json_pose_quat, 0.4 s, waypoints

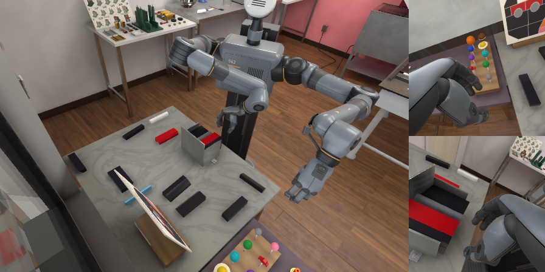R 333 -9 136, 20 -10 -97, -49 -87 -1, 43, tips 17 17 123, 26 76 125, 6 76 124, -13 40 66. L 632 301 230, -16 -20 -97, -98 15 13, 35, tips 16 -21 124, 26 -73 124, 6 -72 125, -13 -41 67. Base. Camera 1144 149 854, -69 -22 -69, -35 93 6
{"right": {"position": [0.333, -0.009, 0.136], "rotation": [0.025, 0.962, -0.250, 0.110], "gripper": 0.043, "thumb": [0.017, 0.017, 0.123], "index": [0.026, 0.076, 0.125], "middle": [0.006, 0.076, 0.124], "ring": [-0.013, 0.040, 0.066]}, "left": {"position": [0.632, 0.301, 0.230], "rotation": [0.125, 0.651, -0.748, 0.024], "gripper": 0.035, "thumb": [0.016, -0.021, 0.124], "index": [0.026, -0.073, 0.124], "middle": [0.006, -0.072, 0.125], "ring": [-0.013, -0.041, 0.067]}, "base": [0.000, 0.000, 0.000]}

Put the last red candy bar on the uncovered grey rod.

{"right": {"position": [0.332, -0.011, 0.136], "rotation": [0.024, 0.962, -0.250, 0.108], "index": [0.027, 0.076, 0.125], "middle": [0.006, 0.077, 0.124]}, "left": {"position": [0.631, 0.296, 0.232], "rotation": [0.124, 0.651, -0.749, 0.023], "gripper": 0.036, "middle": [0.006, -0.073, 0.125], "ring": [-0.013, -0.040, 0.066]}, "base": [-0.027, 0.002, -0.176]}
